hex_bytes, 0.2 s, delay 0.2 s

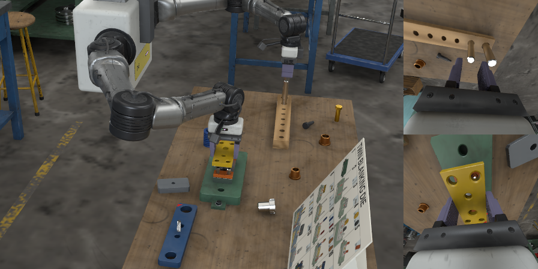R 91 892 1506, 1 100 0, -99 1 15, 56. L 329 841 1990, 0 100 0, 15 0 99, 34. Base. Camera 1003, 1 49 87, 100 -3 0

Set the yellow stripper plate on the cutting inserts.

7E07FE825800800800830800800800800800800A49800800800
